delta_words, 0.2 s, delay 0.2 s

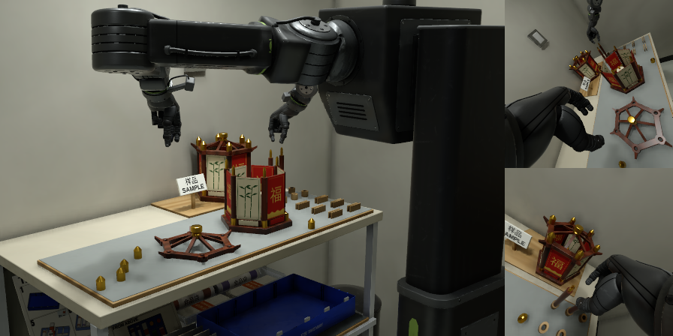R 75 305 1771, -11 99 -9, -62 0 79, 15, tips 13 20 104, 12 59 105, 5 37 62, -8 34 55, -18 33 50. L -182 223 1292, 0 100 0, -9 0 -100, 43, tips 12 -11 104, 20 -67 105, 6 -67 105, -8 -34 55, -18 -33 50. Base. Camera 507, 0 22 98, 100 0 0

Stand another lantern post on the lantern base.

R right 24 down 7 away 35 cw 2 close 1t500500500i500500500m500499499r500500500l500500500 L right 0 close 1t500500500i500500500r500500500l500500500 B500500500
